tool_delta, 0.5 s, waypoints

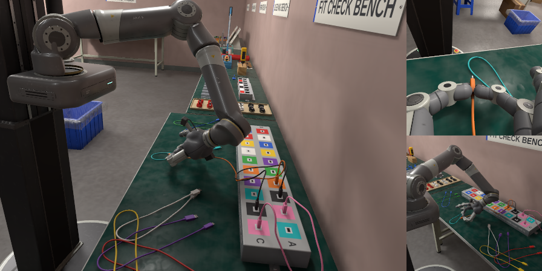R -76 491 961, -67 58 46, 44 -18 88, 2, tips 0 -16 158, 30 100 174, 0 9 160, -30 112 167. Base. Camera 1280, 2 39 92, 100 -6 0

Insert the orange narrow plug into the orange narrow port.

R514503406496478437498t500510495i500494502m500485492r500485508 B500500501
